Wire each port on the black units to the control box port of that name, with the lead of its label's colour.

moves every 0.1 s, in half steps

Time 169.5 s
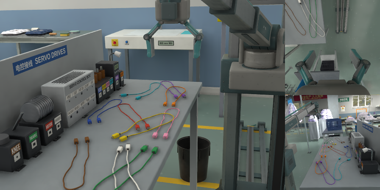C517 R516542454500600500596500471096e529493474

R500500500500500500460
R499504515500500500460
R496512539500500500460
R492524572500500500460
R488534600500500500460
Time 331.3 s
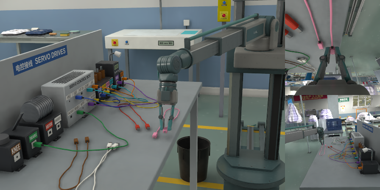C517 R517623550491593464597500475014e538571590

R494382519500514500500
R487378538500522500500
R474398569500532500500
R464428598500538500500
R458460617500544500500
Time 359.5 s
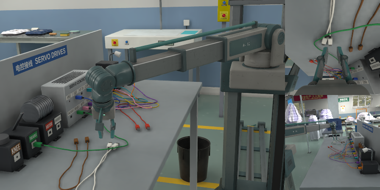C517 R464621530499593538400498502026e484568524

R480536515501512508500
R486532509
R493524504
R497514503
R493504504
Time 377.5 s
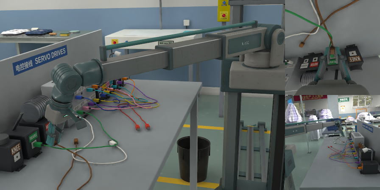C517 R424616507468593519449500414014e462563511

R449508426500454500500
R436518439500464500500
R430528458500476500500
R433534480
R444532497
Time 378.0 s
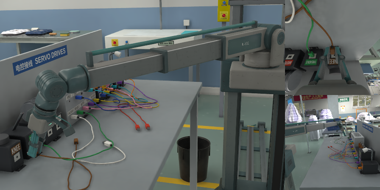C517 R411620496464593512470501404014e451566504

R465522503498498501500
hold
hold
hold
hold
R499502503
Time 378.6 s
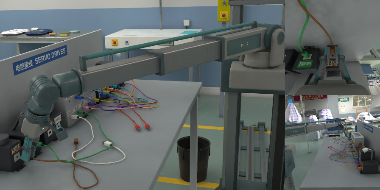C517 R407623496464593510471500404014e447569505

R493502504
R489502506
R485500505
R485500505
R485500505
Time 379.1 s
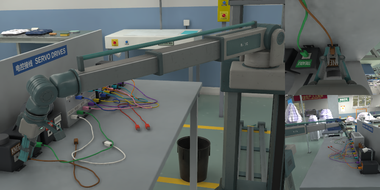C517 R405623497464593510471500404014e445569506

R485500505
R485500505
R485500505
R483500506501500502500
R481500506501500504500
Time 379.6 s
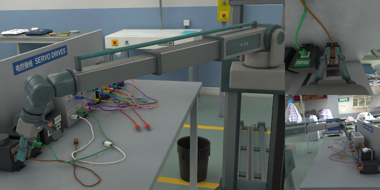C517 R403623497465593510471500404014e443569506

R481500506
hold
hold
R496500501501500502500
R502500499
R504500499
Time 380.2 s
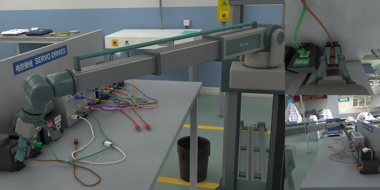C517 R402623498464593510471500404014e443569506

hold
hold
R503500501500500500512
hold
hold
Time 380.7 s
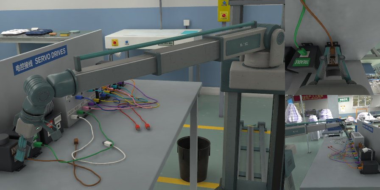C517 R402623498464593510472500404014e443569506

hold
R500500500
hold
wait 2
R512478498
R528458502500502500500
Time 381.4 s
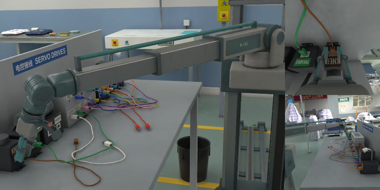C517 R403622498464593510471500404026e444569506

R549446520500512500500
R563450545500522500500
R562466562500534500500
R555480566502542499500
R547494567502548499500
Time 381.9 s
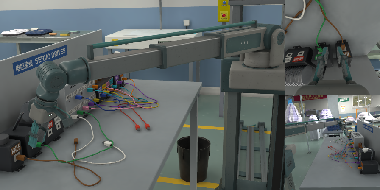C517 R412614504465593515460499408026e453561511

R542502564502550499500
R541506567500550500500
R539506567500550500500
R539508567500548500500
R538508565500548500500
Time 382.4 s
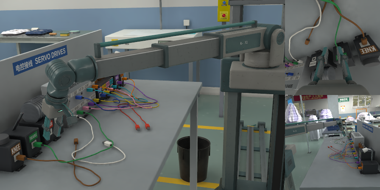C517 R421614517472593526431500427026e457561518

R538508565500548500500
R538506565500550500500
R538508565500550500500
R538510565499548498500
R535516564499544498500
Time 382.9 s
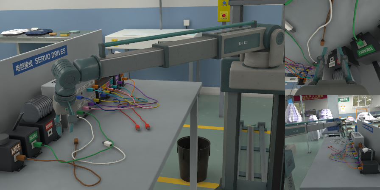C517 R429616532483593534410499457026e460563527

R535522562501538497500
R529532550502526499500
R519540534502516499500
R510532518500508500500
hold
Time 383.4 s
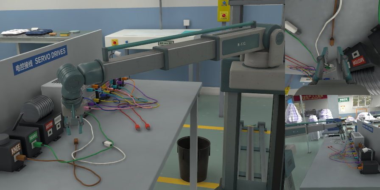C517 R435622541491593536403500475026e461568534

R501506502
hold
hold
R500510500500506500500
R500520500500512500500
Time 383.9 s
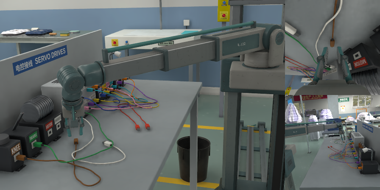C517 R435623541491593536403500477026e461569534

R500532500500514500500
R499538498500512500500
R500536500
R500530500500504500500
R500520500
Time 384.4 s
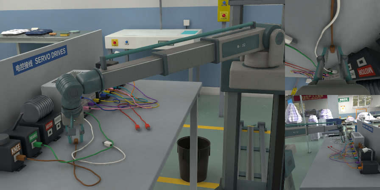C517 R435630541494593537401500483026e460575533

hold
hold
R500500500500500500474
R500500500
hold
